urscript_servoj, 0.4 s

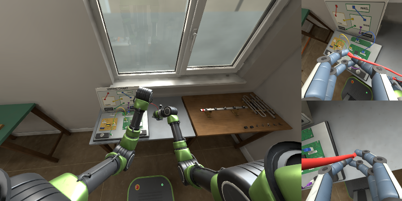R joints -7 8 99 37 -77 103, 591 -102 893, 31 1 -95, -20 -98 -7, 0, tips 0 -6 143, 12 15 148, -12 -2 142. L joints -28 25 108 -6 -100 120, 609 53 1087, 37 51 -77, 36 -85 -39, 0, tips 0 7 143, 12 -14 148, -12 4 141. Torso joints 664. Base. Camera 113 -7 1668, 67 -5 -74, -7 -100 0
servoj([-0.1141, 0.1374, 1.7240, 0.6461, -1.3453, 1.8008]) # right
rq_move(255) # right
set_thumb([0.000, -0.006, 0.143]) # right
set_index([0.012, 0.015, 0.148]) # right
set_middle([-0.012, -0.002, 0.142]) # right
servoj([-0.4889, 0.4427, 1.8769, -0.1121, -1.7519, 2.1009]) # left
rq_move(255) # left
set_thumb([0.000, 0.007, 0.143]) # left
set_index([0.012, -0.014, 0.148]) # left
set_middle([-0.012, 0.004, 0.141]) # left
set_torso([0.664])
set_base([0.000, 0.000, 0.0000])

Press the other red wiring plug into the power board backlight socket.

servoj([-0.3150, 0.0949, 1.8776, 0.3980, -1.2796, 2.1178]) # right
set_thumb([0.000, 0.016, 0.131]) # right
set_index([0.012, -0.019, 0.129]) # right
set_middle([-0.012, -0.014, 0.135]) # right
servoj([-0.1987, 0.2114, 2.1677, 0.2129, -1.7534, 2.0244]) # left
set_thumb([0.000, -0.017, 0.128]) # left
set_index([0.012, 0.014, 0.134]) # left
set_middle([-0.012, 0.015, 0.134]) # left
